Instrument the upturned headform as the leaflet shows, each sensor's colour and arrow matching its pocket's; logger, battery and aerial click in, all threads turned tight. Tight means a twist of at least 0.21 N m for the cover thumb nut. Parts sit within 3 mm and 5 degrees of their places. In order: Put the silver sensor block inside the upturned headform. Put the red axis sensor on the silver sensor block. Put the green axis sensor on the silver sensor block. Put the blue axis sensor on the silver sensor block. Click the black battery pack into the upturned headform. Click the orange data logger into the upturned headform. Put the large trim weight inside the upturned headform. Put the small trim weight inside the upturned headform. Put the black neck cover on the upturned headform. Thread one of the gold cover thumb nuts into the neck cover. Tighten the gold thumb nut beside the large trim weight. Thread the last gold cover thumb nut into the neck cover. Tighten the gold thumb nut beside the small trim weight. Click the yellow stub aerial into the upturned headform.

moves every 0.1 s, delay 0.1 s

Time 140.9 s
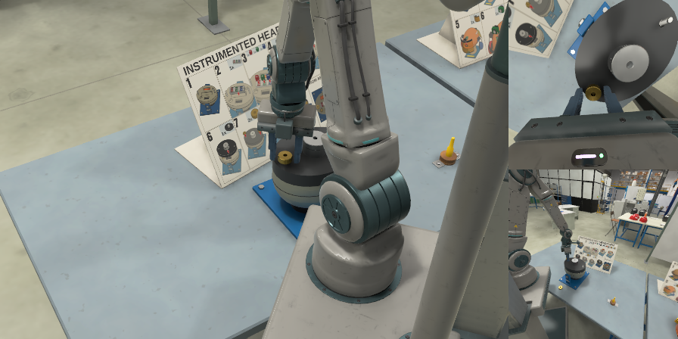C541 R515725517500600500600500493039e526591471

R500500500500442499500
R500501500499442500500
R500500500499442500500
R500500500500442500500
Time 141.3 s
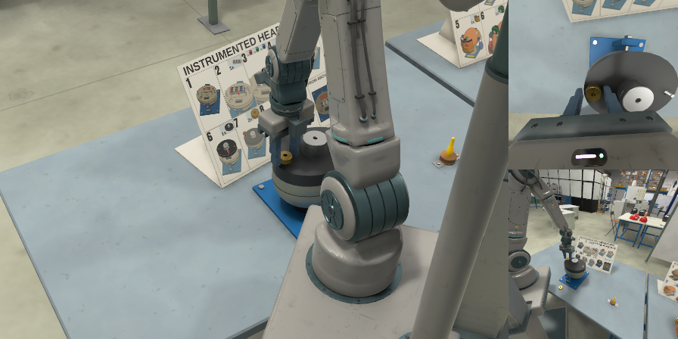C541 R515725517500600500570500572039e530591473

R500500500500443500500
R500500500500443500500
R500500500500442500500
R500500499500442500500
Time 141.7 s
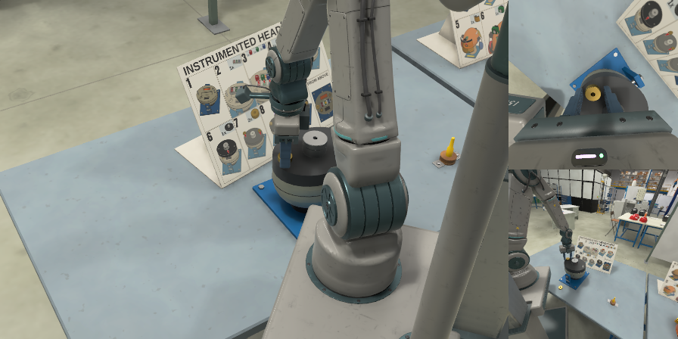C541 R515725517500600500491500600039e534591474

R500500500500442500500e513501505
R500500500500442500500
R501500500500444500500
R500500500500453500500
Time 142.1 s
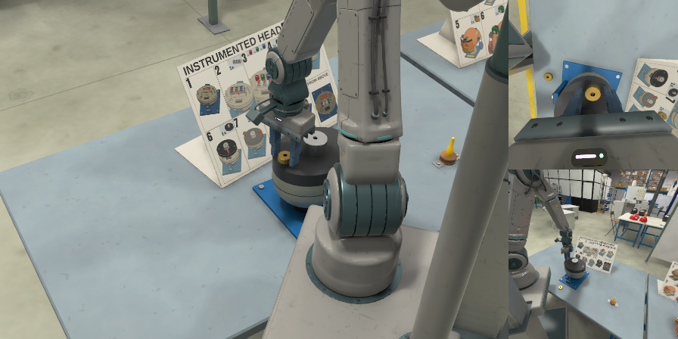C541 R515725517500600500418500558039e539591476

R500500500500465500500
R500500500500481500500
hold
hold
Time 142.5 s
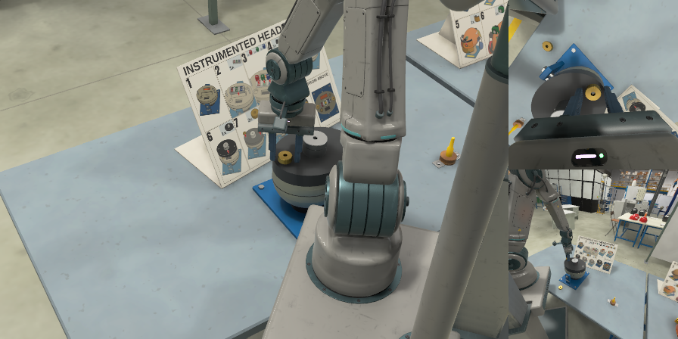C541 R515725517500600500400500508039e542592477

hold
R500500500500500500461
hold
hold
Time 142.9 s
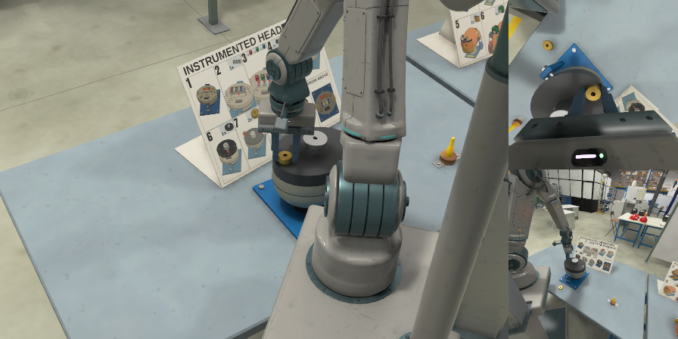C541 R515725517500600500400500507028e542592477

hold
R500500500500513500500
R500500500500535500500
R500500500500551500500
R500500500500557500500
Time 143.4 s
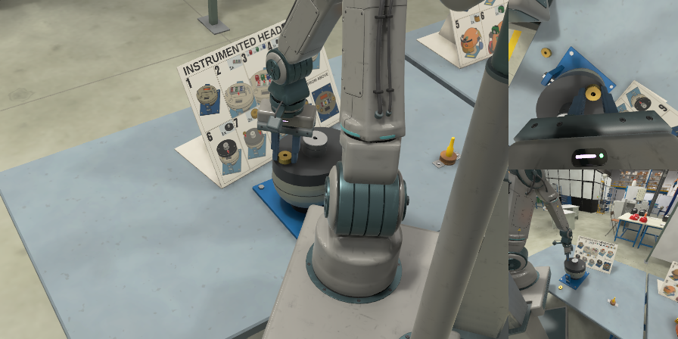C541 R515725517500600500405500531028e540592477

R500500500500557500500
R500500500500557500500
R500500500501557500500
R500500500501556500500
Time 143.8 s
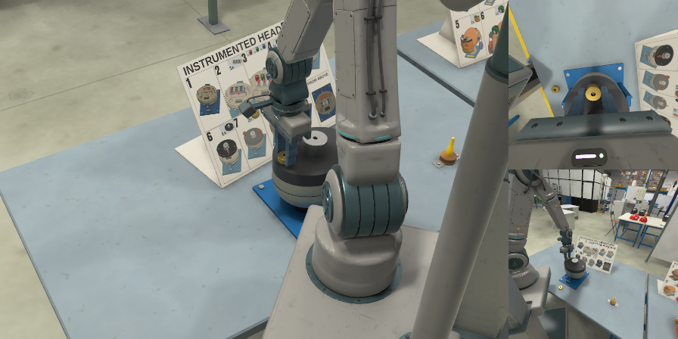C541 R515725517500600500460500592028e536591475

R500500500501556500500
R500500500500557500500
R500500500501557500500
R500500500501557500500
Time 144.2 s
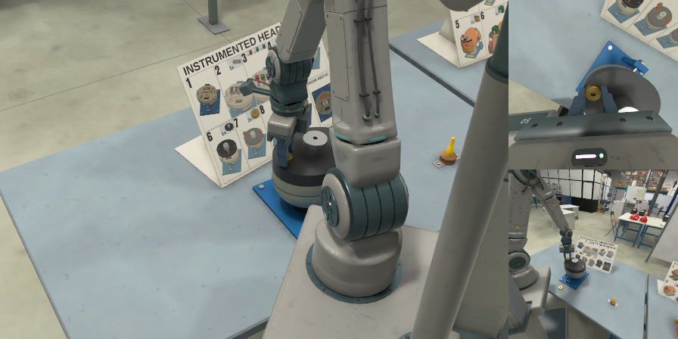C541 R515725517500600500542500591028e531591474

R500500500500557500500
R500500500500556500500
R500500500500556500500
R500500500500557500500
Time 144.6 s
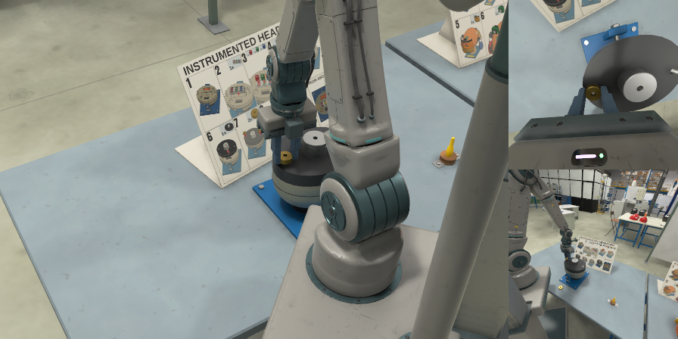C541 R515725517500600500596500528028e527591472

R500500500500557500500
R500500500500557500500
R500500500500557500500
R500500500500557500500
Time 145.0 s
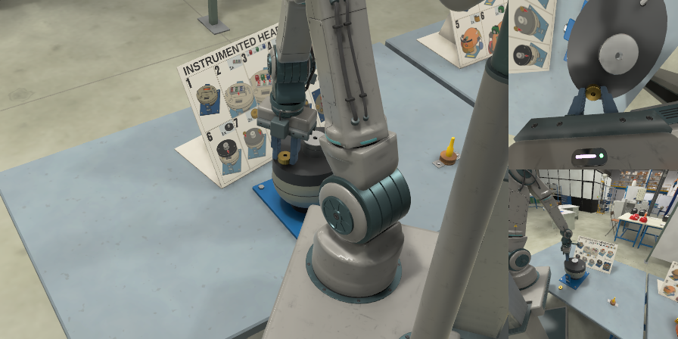C541 R515725517500600500585500447028e522592471

R500500500500557500500
R500500500500556500500e490501496
R500500500500556500500
R500500500500557500500
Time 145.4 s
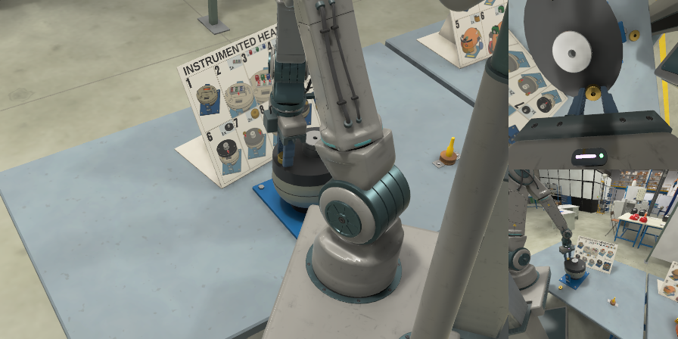C541 R515725517500600500516500401028e517592469

R500500500500557500500
R500500500500557500500
R500500500500551500500
R500500501500541500500
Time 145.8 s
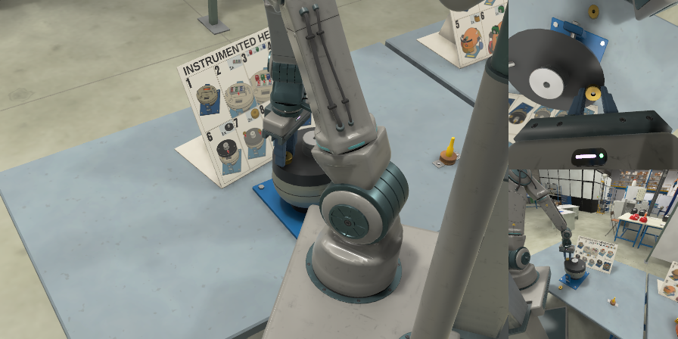C541 R515725517500600500436500423028e511594467

R500500501500527500500
R500500500500513500500
hold
hold
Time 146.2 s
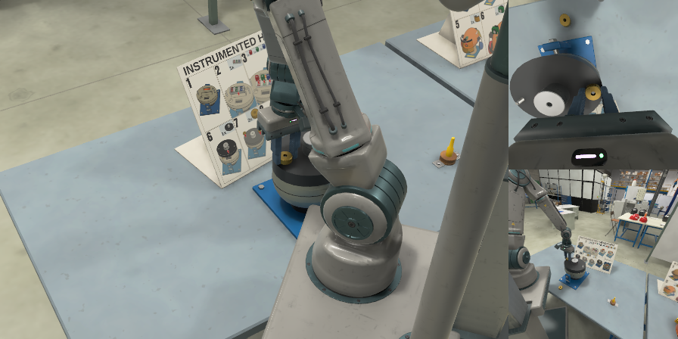C541 R515725517500600500411500454029e507595466

R500500500500501500511
hold
hold
hold
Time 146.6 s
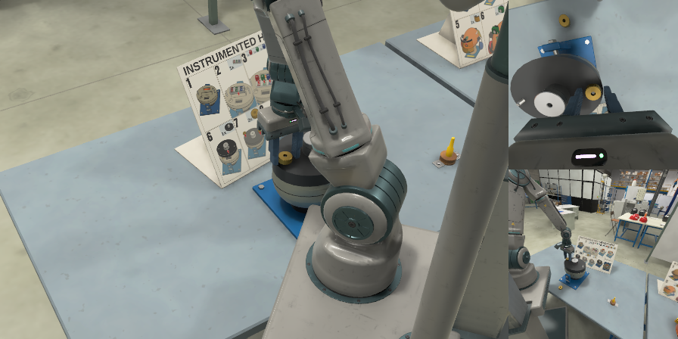C541 R515725517500600500410500455040e507595466

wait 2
R500497500
R500492500
R500483500
R500476499
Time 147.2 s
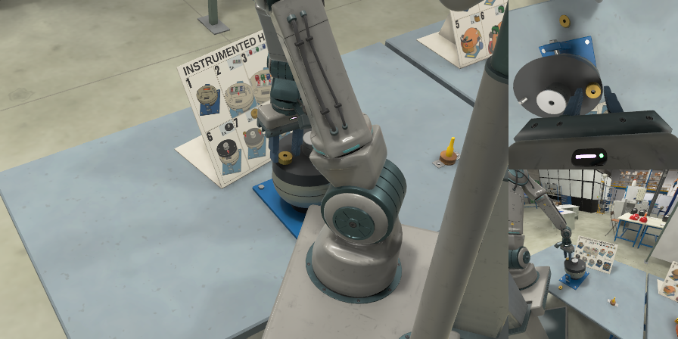C541 R515723517500600500410500456040e507595464

R500473499
R501474499
R500482500
R500490500
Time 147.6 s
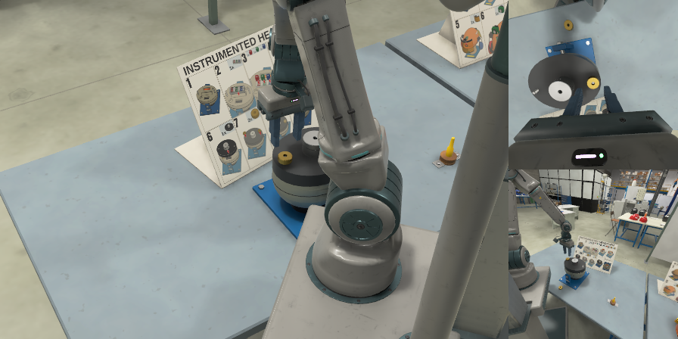C541 R515712517499600501410500456040e515590456

hold
hold
hold
B497500500
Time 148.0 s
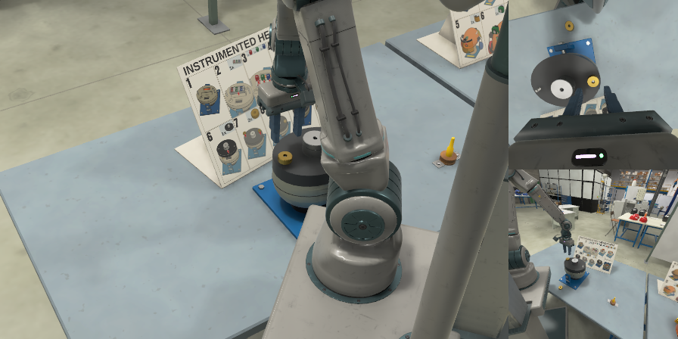C541 R515710517500600500410500456040e517589454

B489500497
B478500494
B466500490
B456501487
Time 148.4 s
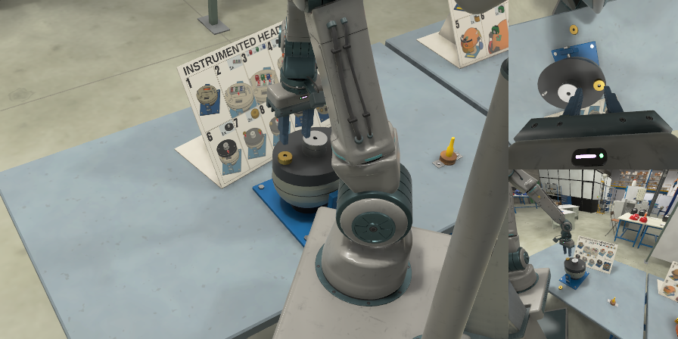C541 R524710515500600500410500457040e525589452

B447501484
B441501484
B437501484
B434501482
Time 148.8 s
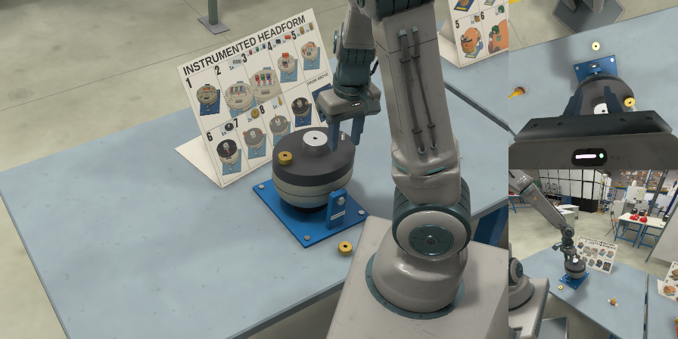C541 R547710509500600500408500460040e542589448

B434501482
B436501483
B441501484
B448501486
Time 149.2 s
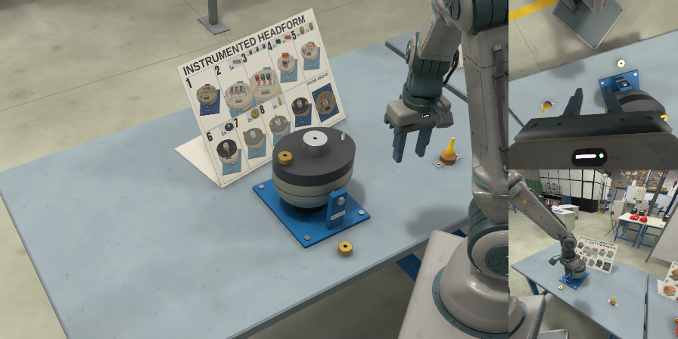C541 R578710501500600500406500465040e570589440

B456501489
B466500492
B477500496
B489500498
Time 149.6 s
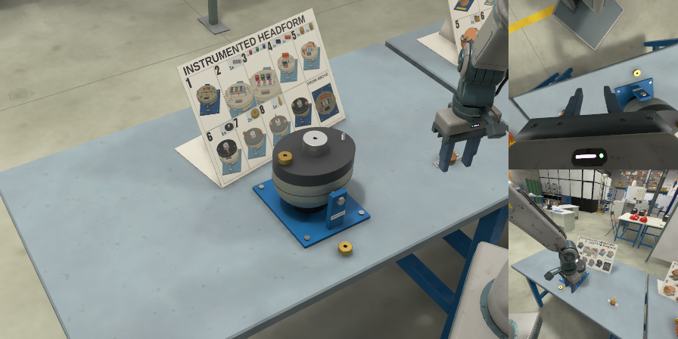C541 R597710494499600500405500468040e588589433

hold
hold
hold
hold
